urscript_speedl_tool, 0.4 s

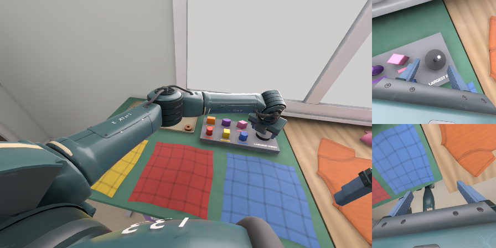R 356 285 83, 0 100 0, 91 0 -41, 110. L 320 401 415, 36 86 35, 68 1 -74, 70. Base. Head 24 41. Camera 1250, 0 66 75, 100 0 0

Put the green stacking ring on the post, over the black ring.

speedl(in_tool([0.000, 0.000, 0.000, 0.00, 0.00, 0.00]), a=5) # right
rq_move(0) # right
speedl(in_tool([-0.060, -0.115, -0.114, 0.00, 0.00, 0.00]), a=5) # left
rq_move(93) # left
set_base([0.000, 0.000, 0.000])
set_head([0.00, 0.00])
